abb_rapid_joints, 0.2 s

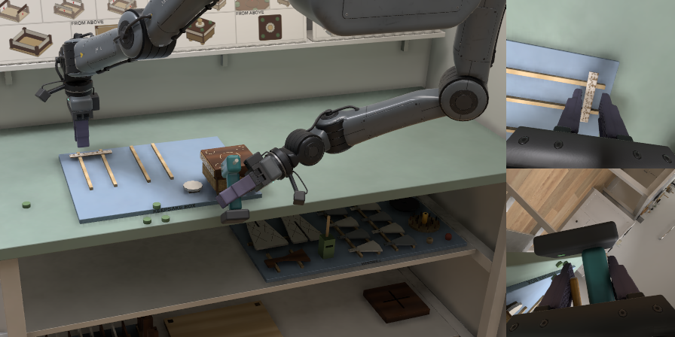R joints 0 7 -58 76 -39 -6 30, 165 215 859, -14 91 -40, -80 14 59, 51. L joints 39 17 11 31 -19 -71 -91, 580 449 844, 0 0 -100, 100 0 0, 28. Torso joints 667. Base. Camera -1166 676 1630, 83 -33 -44, -35 -94 4
T_ROB_R: MoveAbsJ [0.5,6.7,-57.7,75.9,-38.8,-5.8,30.0], vmax, fine, tool0;
T_ROB_R: g_MoveTo 51.2;
T_ROB_L: MoveAbsJ [38.5,17.0,10.9,30.5,-18.9,-70.5,-91.4], vmax, fine, tool0;
T_ROB_L: g_MoveTo 27.8;
Set_torso [666.7];
Set_base [0.0,0.0,0.0];

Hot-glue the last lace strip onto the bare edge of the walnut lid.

T_ROB_R: MoveAbsJ [0.5,7.6,-58.3,78.3,-38.5,-6.7,31.5], vmax, fine, tool0;
T_ROB_R: g_MoveTo 48.5;
T_ROB_L: MoveAbsJ [36.8,16.2,12.7,35.0,-17.9,-73.5,-92.8], vmax, fine, tool0;
Set_torso [658.8];
Set_base [0.0,-0.2,0.0];
